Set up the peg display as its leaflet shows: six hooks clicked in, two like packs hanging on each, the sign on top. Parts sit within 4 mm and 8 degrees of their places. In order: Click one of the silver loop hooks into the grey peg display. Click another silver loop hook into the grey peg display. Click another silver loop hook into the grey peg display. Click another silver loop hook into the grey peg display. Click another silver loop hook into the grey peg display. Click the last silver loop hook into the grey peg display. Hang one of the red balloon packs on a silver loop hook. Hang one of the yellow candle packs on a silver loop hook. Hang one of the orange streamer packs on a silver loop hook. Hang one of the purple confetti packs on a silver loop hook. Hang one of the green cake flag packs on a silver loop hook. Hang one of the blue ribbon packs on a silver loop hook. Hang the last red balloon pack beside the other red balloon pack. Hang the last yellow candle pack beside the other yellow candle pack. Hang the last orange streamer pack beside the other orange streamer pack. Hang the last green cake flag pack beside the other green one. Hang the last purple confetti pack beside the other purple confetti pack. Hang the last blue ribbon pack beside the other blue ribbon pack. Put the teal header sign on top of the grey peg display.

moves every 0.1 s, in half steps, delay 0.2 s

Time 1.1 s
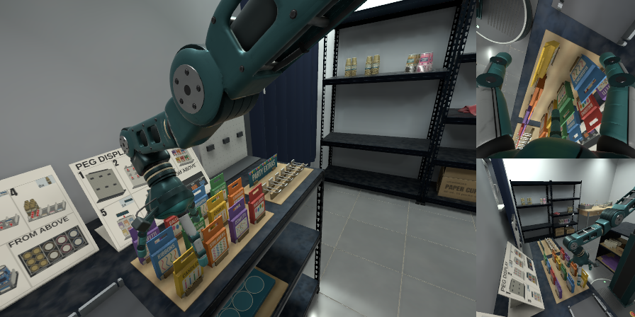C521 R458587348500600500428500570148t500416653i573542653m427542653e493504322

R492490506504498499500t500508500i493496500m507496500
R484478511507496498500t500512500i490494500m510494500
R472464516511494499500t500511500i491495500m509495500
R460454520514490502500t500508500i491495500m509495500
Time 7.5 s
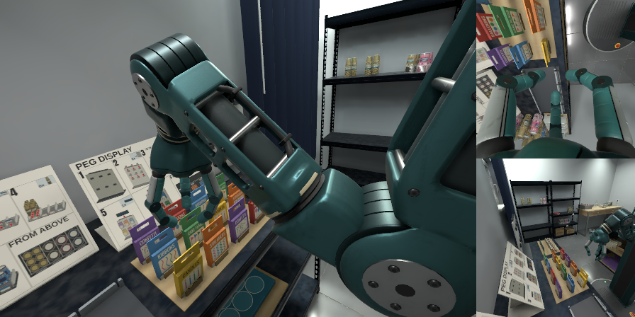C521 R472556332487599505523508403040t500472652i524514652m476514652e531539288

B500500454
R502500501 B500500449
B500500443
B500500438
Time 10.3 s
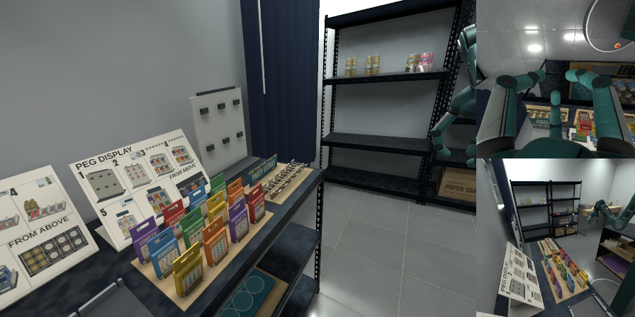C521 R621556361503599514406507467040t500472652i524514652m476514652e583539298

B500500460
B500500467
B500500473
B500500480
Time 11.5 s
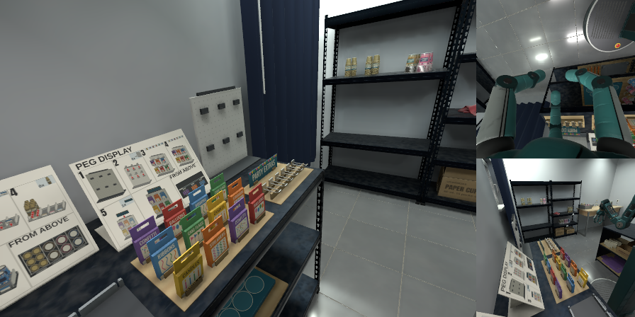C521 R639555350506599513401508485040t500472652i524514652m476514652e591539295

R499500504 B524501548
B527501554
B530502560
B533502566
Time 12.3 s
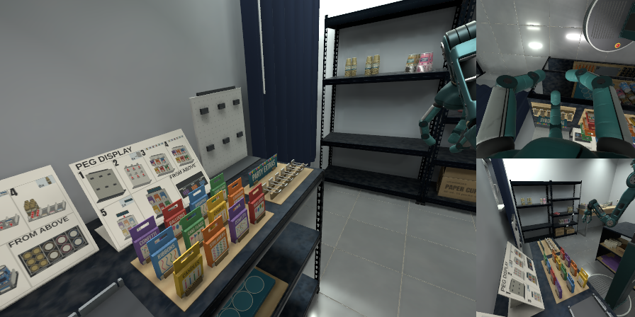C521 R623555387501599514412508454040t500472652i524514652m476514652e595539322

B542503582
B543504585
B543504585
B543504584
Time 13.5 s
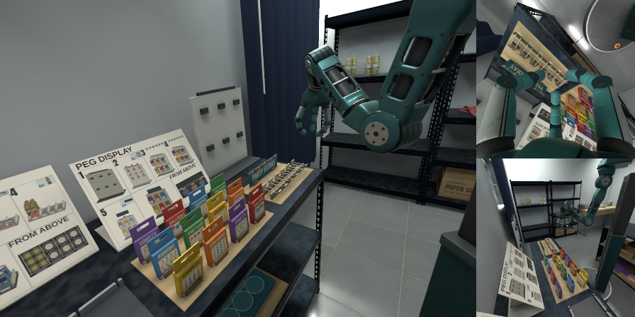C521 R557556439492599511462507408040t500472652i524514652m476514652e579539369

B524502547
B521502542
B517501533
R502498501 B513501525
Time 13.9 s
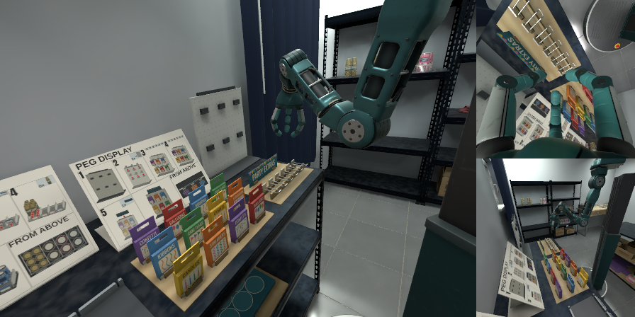C521 R537556444490599510478507403040t500472652i524514652m476514652e570539378

B509501518
B505501511
R503500499500502500500
hold
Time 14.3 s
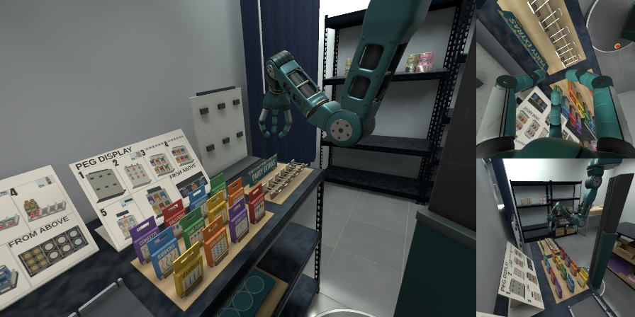C521 R527556446489599509486507401040t500472652i524514652m476514652e566539383

hold
hold
hold
hold
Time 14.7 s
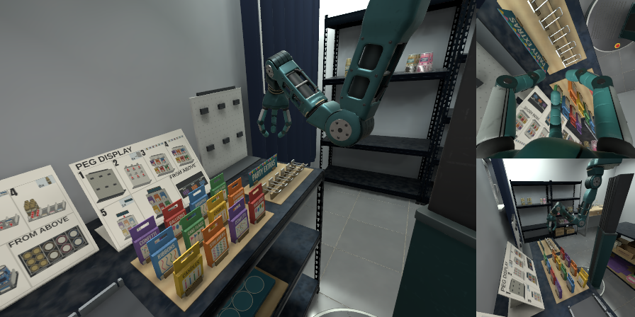C521 R527555446489599509485507401040t500472652i524514652m476514652e565539383

hold
hold
B500500500
R500506500e500506500
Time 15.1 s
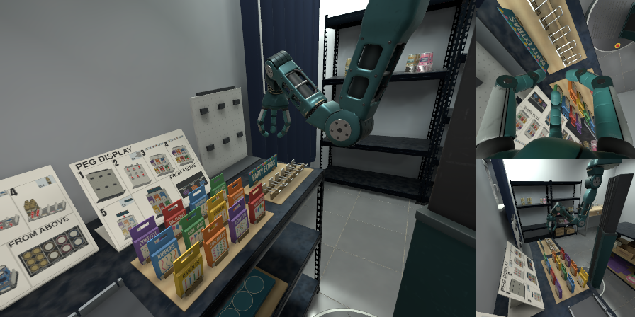C521 R527556446489599509486507401040t500472652i524514652m476514652e565539383

R500518500e500518500
R500532500e500532500
R500542500e500540500
R500550500e503544497
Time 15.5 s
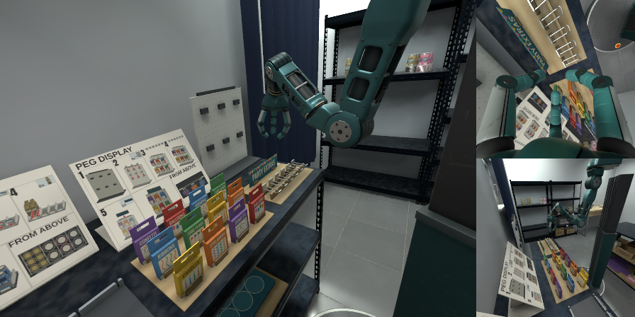C521 R527558445489599509486507401040t500472652i524514652m476514652e565542383

R500554500e504544495
R500548500e503544497
R500542500e500542500
R500538500e499542502
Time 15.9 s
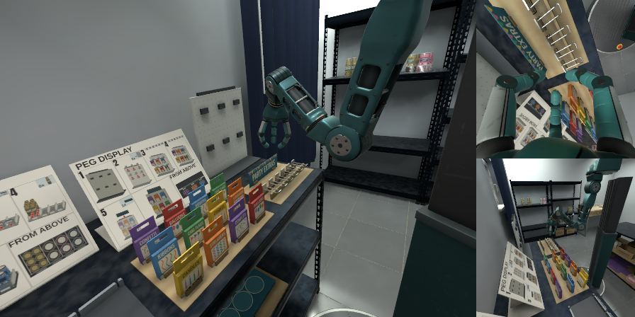C521 R527568445489599509486507401040t500472652i524514652m476514652e566549382

R500540500e499542502
R500542500e500542500
R500542500e500542500
R500544500e500542500
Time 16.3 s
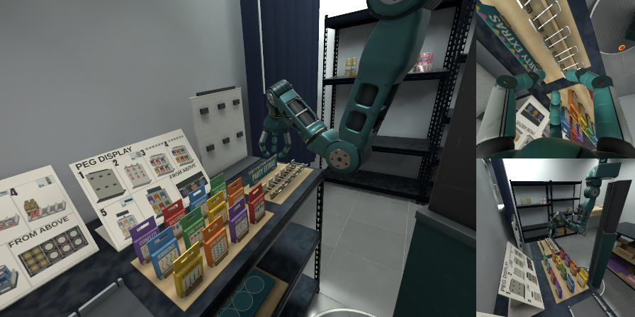C521 R527576445489599509486507401040t500472652i524514652m476514652e566558382

R500540500e500542500
R500540500e500542500
R500540500e500542500
R500542500e500542500
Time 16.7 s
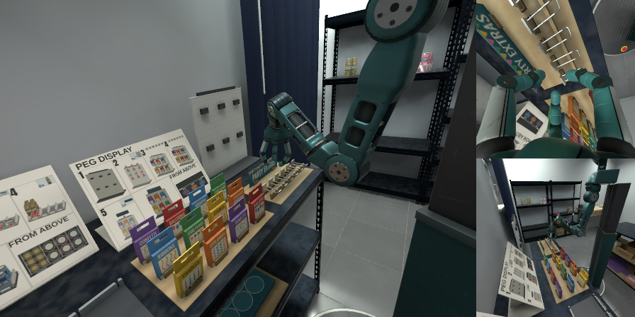C521 R527586445489599509486507401040t500472652i524514652m476514652e566567382

R500536500e497540501
R500524500e494536506
R500510500
hold
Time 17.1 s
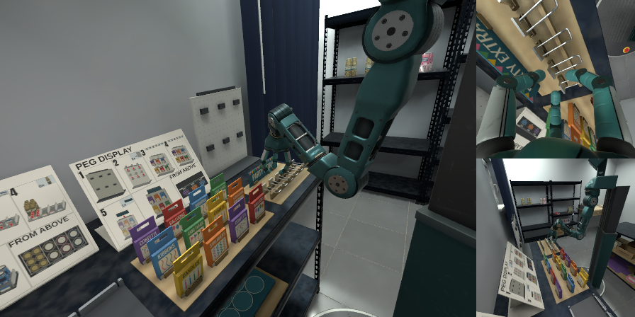C521 R527594445489599509486507401040t500472652i524514652m476514652e566576382

hold
hold
hold
R497514501
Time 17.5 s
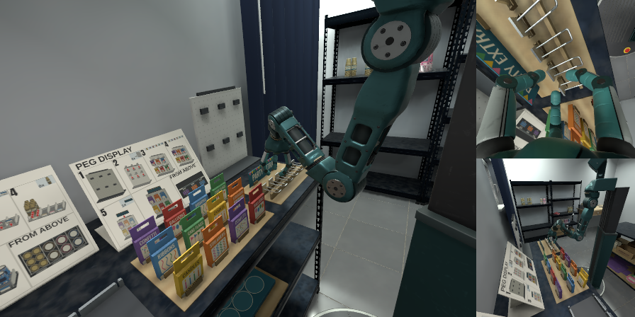C521 R527595445489599509486507401040t500472652i524514652m476514652e565578383

R495526503
R493534502
R496534501500498500500
R497530501
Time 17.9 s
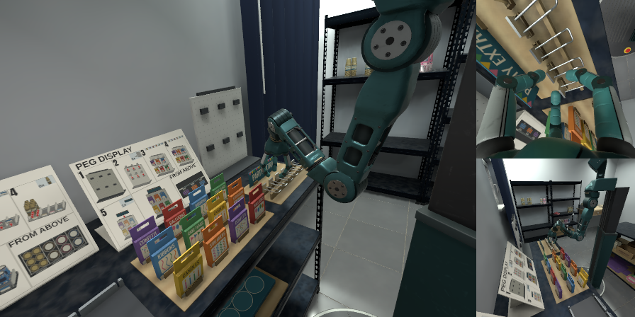C521 R526598446489599509486507401040t500472652i524514652m476514652e566579382

R497524501t500503500i498499500m502499500
R500520500t500508500i496497500m504498500
R500518500t500505500m504498500
R500512500t500501500i496497500m502499500
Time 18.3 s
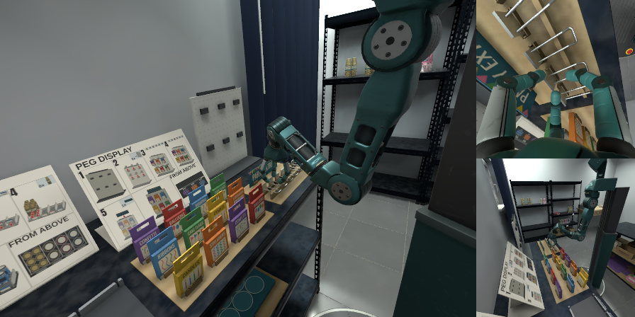C521 R525604446489599509486507401039t500472652i524514652m476514652e568579380

R501508498t500499499i496498500m500500499
Rt500502499i499499500m501499499
Rt500506498i497498498m505497498
Rt500509497i494496496m509495497
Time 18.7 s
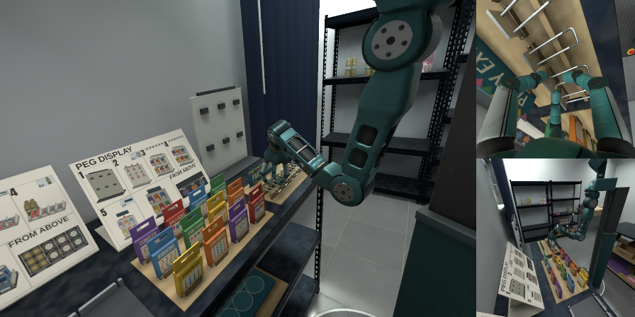C521 R525606446489599509486508401032t500475653i518511652m478513653e568579379

Ri494497497
hold
R501500498t500507498
R501484498
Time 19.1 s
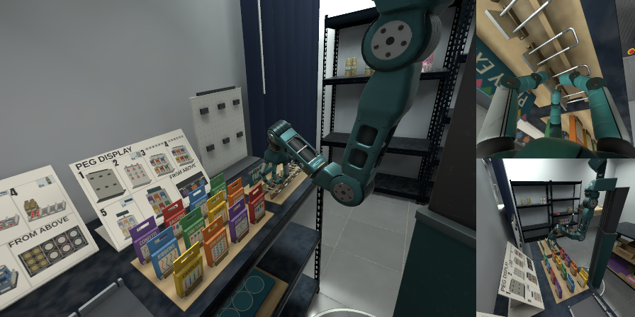C521 R525606446489599509486507401026t500477652i513508649m478513652e568580379

R498462499500500500500
R487436508501500503500
R471424518503500503500
R448424531504500506500
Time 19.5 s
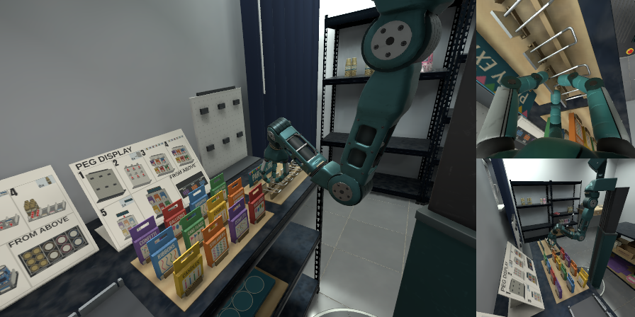C521 R525601446489599509486507401025t500477652i512507649m478513652e566579382

R430430540504500508500
R420436545506500508500
R415438546508500509500
R415438546508500509500
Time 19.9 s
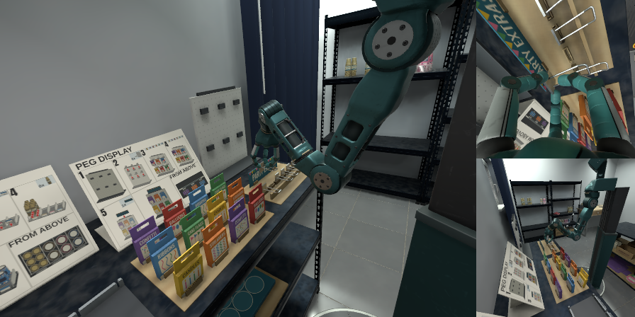C521 R515587452485598512486510401025t500477652i512507649m478513652e556575391

R417440546507500511500
R417442548507500511500
R417444548508500509500
R417450548508500509500
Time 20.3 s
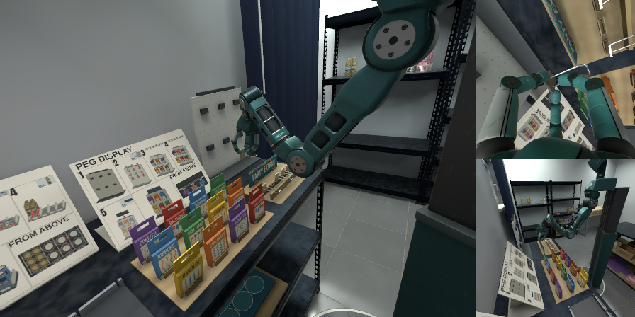C521 R497574462479596516485513402025t500477652i512507649m478513652e542565401

R419458549506500508500
R425474549504500506500
R429488548
R442502542503500503500
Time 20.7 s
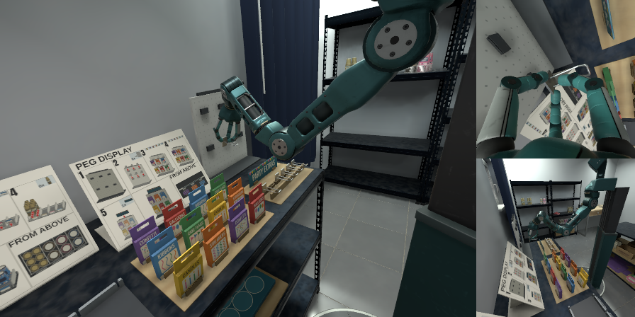C521 R479564472474594520484517403025t500477652i511507649m478513652e531553409

R460506531
R480506517
hold
hold
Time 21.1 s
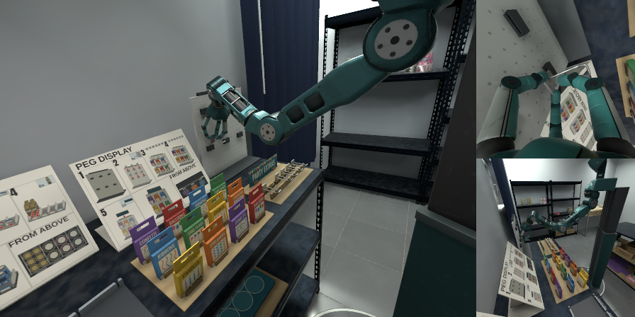C521 R467563481472594522484518403025t500477652i511507649m478513652e524543414

hold
R496508505500498500500
R491514508
R494516506
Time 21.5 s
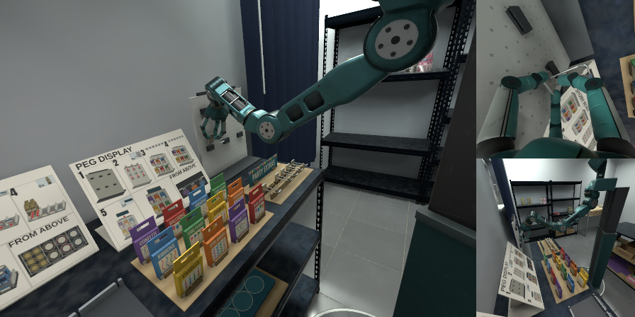C521 R466563482472593522484518403025t500477652i511507649m478513652e524542414

R497514503
R497512503
R494510504
R492506506
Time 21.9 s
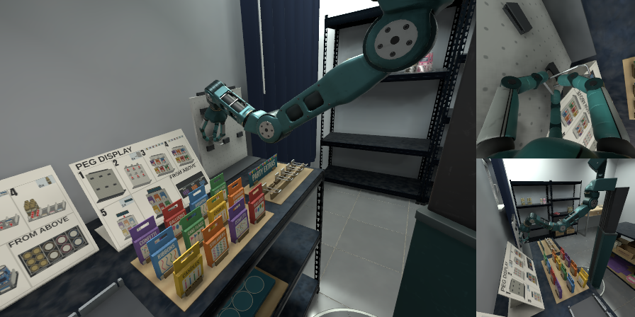C521 R465566483472593522485518403025t500477652i511507649m478513652e524542414

R492508506
R494510504
R497510503
R497508503
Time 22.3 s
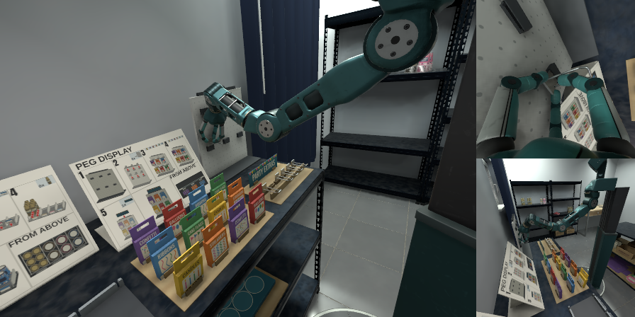C521 R463568484472593522485518403025t500477652i511507649m478513652e524541415

hold
R497506501500500500500
hold
hold
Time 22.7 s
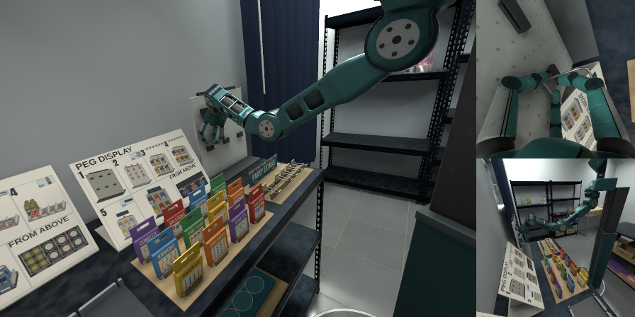C521 R463569484471593522485518403025t500477653i511507649m478513652e524542414

Rt500505498m507497498
R499504502t500502499m502499499
Rt500499500m499500500
Rt500499500i501501500m499501500
R497504501t500498500i502501500m498501500
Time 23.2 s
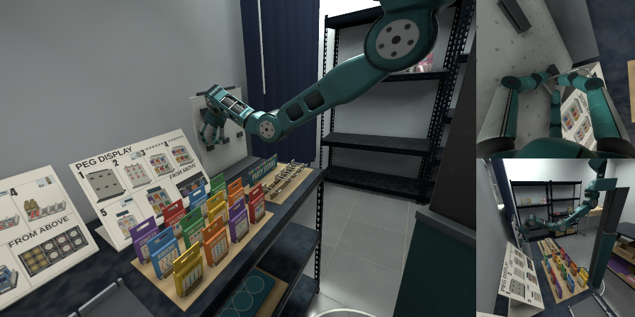C521 R463569484471593522485518403025t500476653i511507649m478513652e524542414

Rt500498500i503502500m497501500
Rt500497500i504502500m496502500
Rm495503500
R500502500
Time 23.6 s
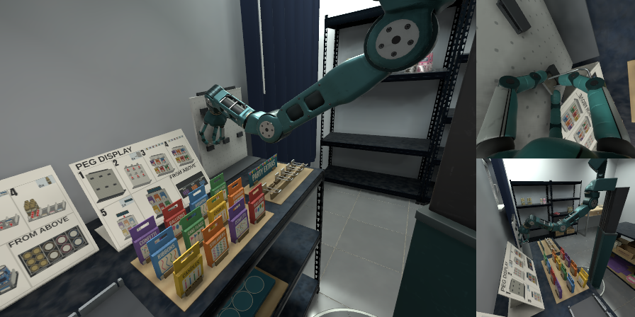C521 R463570484471593522485518403029t500474653i513508649m477513652e524542414

R500500500m494503501
R500496500i501501501
R500490500m495503501
R500482500i502501501
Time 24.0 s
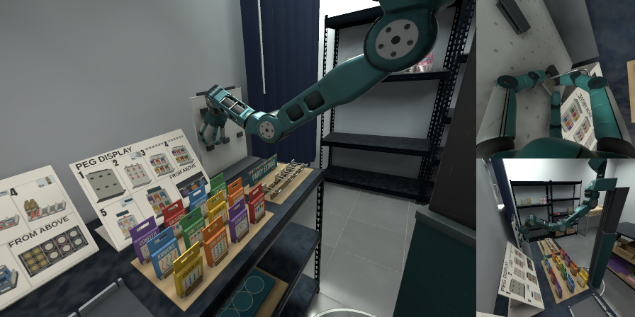C521 R463570484471593522485518403033t500472653i515509648m476514651e524542414

R498478499t500504500i505503504m499500501
R497482501503502505500t500509500i499500504m506496501
R497488501506502508500t500513500i494497503m509495501
R497494501509502511500t500511500i496498500m510494500
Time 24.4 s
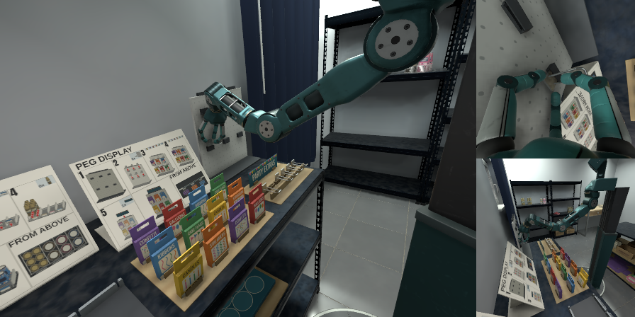C521 R464566484471593522485518403036t500474653i518511651m474515652e524542414

R496494501510500514500i495497499m511494499
R497494501510500514500t500503499i495497498m505497498
R499494502507500511500t500506497i490494496m507496496
R499496502504500506500t500500499i499500500m502499500
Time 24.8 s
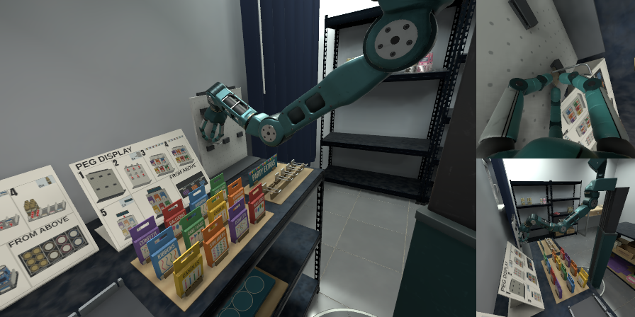C521 R463565484464589527483522404016t500486653i514508652m484509653e526545413

Rt500502499i499500499m502499499
Rt500504499i497499498m505497498
Rt500505498
R498502499
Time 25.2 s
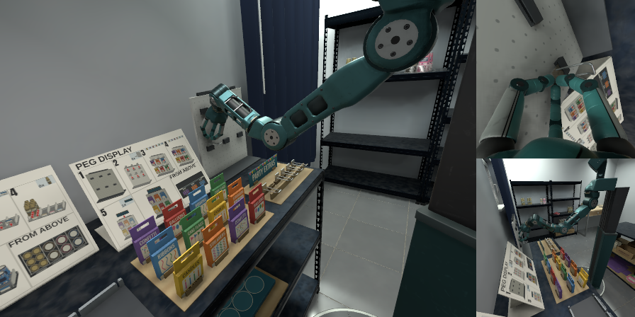C521 R462564485460586531482525405007t500488651i509505651m488507651e527548412

R496506501500502500500t500495502i505503503m497502503
R495512503
R497514501
R501514498
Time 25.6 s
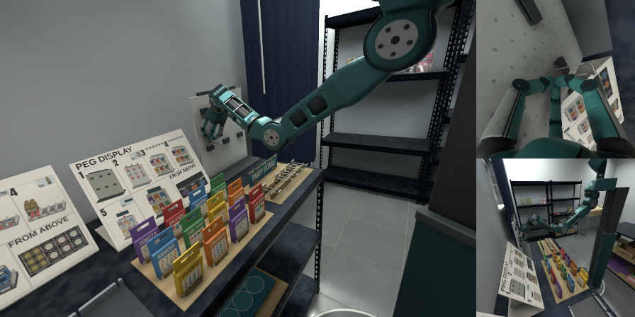C521 R462565485460586531481525405005t500489651i509505651m490506651e527547412

R503516499
R503520499
R503528499497500497500m498501501
R501534498m498501502
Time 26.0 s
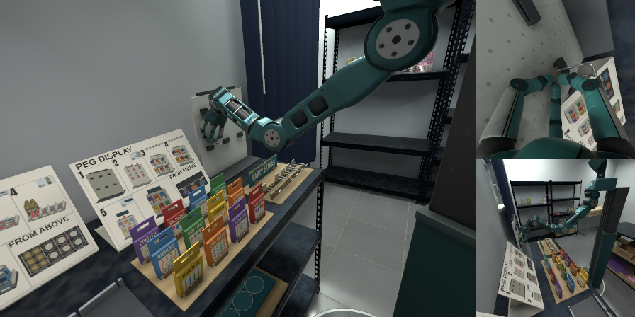C521 R462566485460586532481526405010t500487652i512507652m490506652e527548411

R501534498
Rm497502502
Rm496502502
Rm496502503
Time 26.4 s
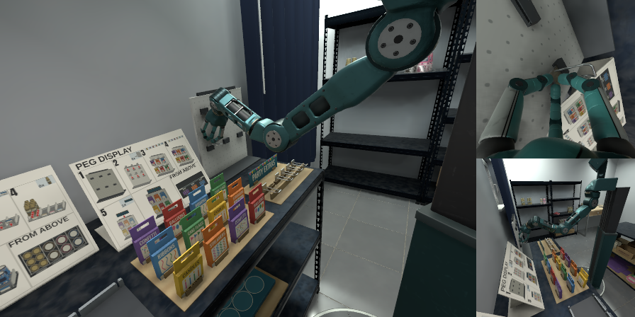C521 R462566484459585533481527406010t500486652i512507652m490506651e528549411

R502532501t500501501
R502520501m495503503
R504508501t500498501i503502500m492505503
R512496496t500491500i508504500m486508502
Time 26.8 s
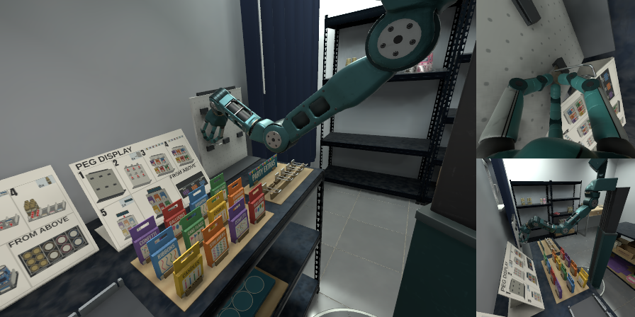C521 R462566484459585533481527406010t500486653i512507652m490506652e527549411

R525484487t500483499i512507500m480512500
R544472468t500487499
R566478452t500494499m495503498
R581494451497500497500m502499499
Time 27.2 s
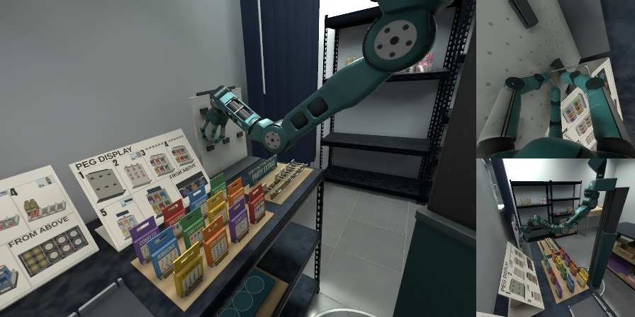C521 R464565483461587531481525405030t500477653i518510652m478513654e528550411

R591512460494500494500t500501500m504497500
R595528472492500491500
R595538481491500489500m502499500
R595544487490500486500
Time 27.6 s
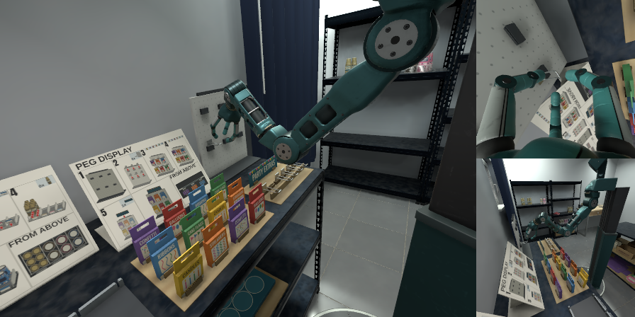C521 R480563474462588530481524405042t500471652i524514652m474515652e536559406

R594548491490500486500
R593550493490500486500
R591548492490500486500
R591548492488500485500
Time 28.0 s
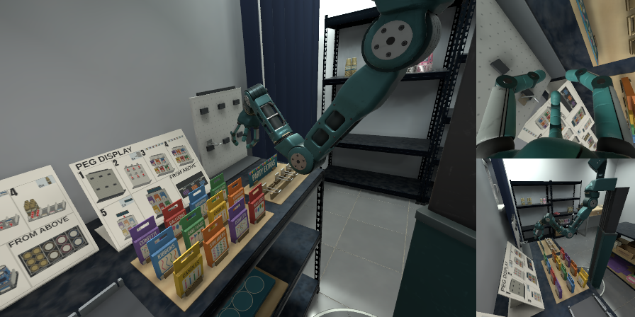C521 R500572470470592524483519403040t500472652i524514652m475514653e547567403

R591550492488500485500
R591550492490500486500
R589550493491500489500
R584548494491500489500
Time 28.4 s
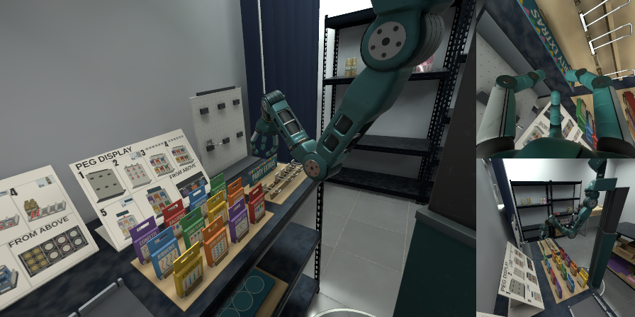C521 R520582469479596516485513402040t500472652i524514652m475514652e557572400

R573546495491500489500
R550542495494500492500
R526536498497500495500
R509522499
